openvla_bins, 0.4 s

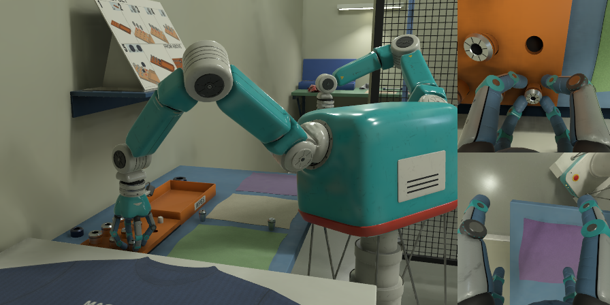R 349 -37 1738, 1 98 22, -83 13 -54, 126, tips 0 -73 123, 72 0 123, 0 72 123, -72 0 123. L -229 217 1136, -3 97 23, 89 -8 45, 28, tips 0 22 122, 20 0 122, 0 -20 122, -20 0 122. Base. Camera 488, -1 -98 -22

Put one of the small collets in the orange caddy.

128 128 128 128 128 128 255 128 128 128 128 128 128 128 128 128 128 128 128 128 120 126 128 128 128 72 128 128 128 128 128 128 128 128 128 128 128 128 128 128 128
